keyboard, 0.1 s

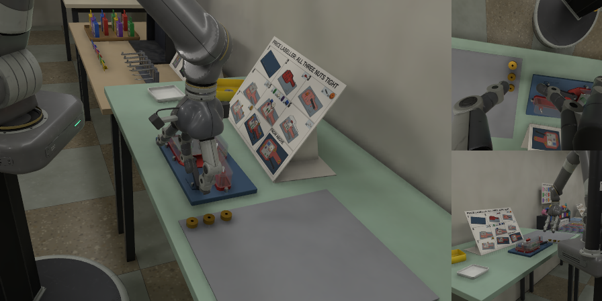R -22 477 709, 0 100 0, -49 0 87, 54, tips 0 -47 176, 30 125 157, 0 30 178, -30 125 157. Base. Camera 1450, 5 51 86, 100 -9 0

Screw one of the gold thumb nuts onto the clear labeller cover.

> d1 f4 s15 q4 x12 thumb 0 3 0
